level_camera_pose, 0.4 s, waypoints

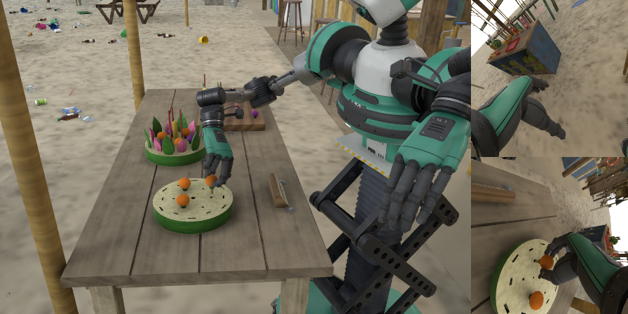R -62 545 945, -34 93 -12, 56 9 -82, 30, tips 16 24 124, 24 68 125, 7 69 125, -10 41 61, -21 40 56. L 259 331 507, 1 100 0, 73 0 69, 96, tips 15 12 123, 21 -106 124, 4 -106 125, -13 -107 122, -28 -104 102. Base. Camera 612, 0 45 89, 100 0 0
R485636486466593488556509418030t500500500i500500500m500500500r500500500l500500500 L565583377501600500573500569096t500500500i500500500m500500500r500500500l500500500 B500500500

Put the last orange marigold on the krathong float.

R484638485466593488556510418015t500503499i500499500m500499500
